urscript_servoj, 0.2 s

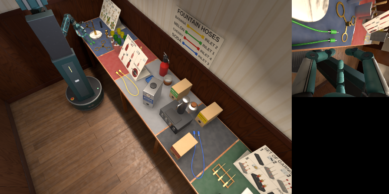R joints 45 3 116 -21 -103 127, 180 -303 118, -70 -30 -65, -71 28 64, 32, tips 0 -24 152, 21 12 152, -21 12 152. Torso joints 782. Base. Camera -1589 -144 1374, 44 -26 -86, -49 -87 2
servoj([0.7924, 0.0565, 2.0163, -0.3601, -1.8026, 2.2209])
rq_move(200)
set_thumb([0.000, -0.024, 0.152])
set_index([0.021, 0.012, 0.152])
set_middle([-0.021, 0.012, 0.152])
set_torso([0.782])
set_base([0.000, 0.000, 0.0000])

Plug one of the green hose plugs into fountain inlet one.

servoj([0.7920, 0.0576, 2.0223, -0.3605, -1.8078, 2.2189])
set_torso([0.756])
set_base([0.000, 0.000, 0.0003])
